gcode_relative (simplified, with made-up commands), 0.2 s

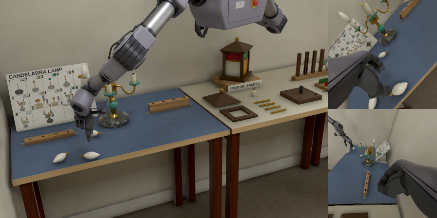R 395 -256 376, -21 25 -94, 66 75 5, 0, tips 15 41 124, 21 52 125, 5 49 125, -12 41 60, -27 39 55. L 295 548 107, 4 7 -100, -84 54 0, 49, tips 15 -15 124, 23 -79 125, 5 -79 125, -11 -40 66, -27 -38 59. Base. Camera -1017 1212 831, 71 -58 -40, -65 -76 -5

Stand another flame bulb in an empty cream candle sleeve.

T2 G91 G1 X-12.1 Y6.6 Z-19.0 A-0.1 B-0.1 C1.6 S49.3
